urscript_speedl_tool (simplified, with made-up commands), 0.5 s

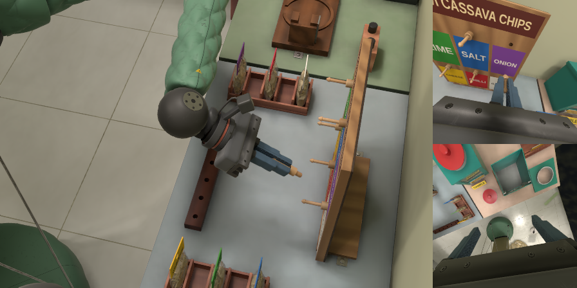R -149 723 172, 0 100 0, -43 0 -90, 110. L 115 952 630, 86 47 -22, -25 0 -97, 7. Base. Camera 1950, 0 81 58, 100 1 0

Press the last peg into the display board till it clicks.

right: speedl(in_tool([0.000, 0.000, 0.000, 0.00, 0.00, 0.00]), a=5)
right: rq_move(0)
left: speedl(in_tool([0.090, -0.003, 0.041, 0.00, 0.73, -0.01]), a=5)
left: rq_move(255)
set_base([0.000, 0.000, 0.000])
